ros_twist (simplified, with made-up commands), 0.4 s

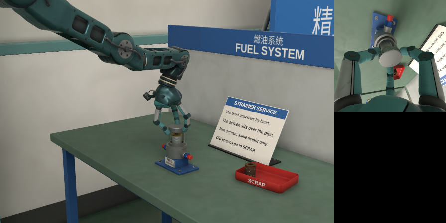R 631 59 144, 27 -9 -96, 92 -28 28, 50, tips 0 -34 152, 29 17 152, -29 16 152. Base. Camera -299 -1026 567, 61 75 -25, 77 -63 0

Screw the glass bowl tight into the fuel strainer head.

twist: {linear: {x: 0.000, y: 0.000, z: 0.000}, angular: {x: 0.00, y: 0.00, z: -2.08}}
gripper: {position: 0.036}
thumb: {thumb_x: 0.000, thumb_y: 0.000, thumb_z: 0.000}
index: {index_x: 0.000, index_y: 0.000, index_z: 0.000}
middle: {middle_x: 0.000, middle_y: 0.000, middle_z: 0.000}
cmd_vel: {linear: {x: 0.000, y: 0.000}, angular: {z: 0.000}}
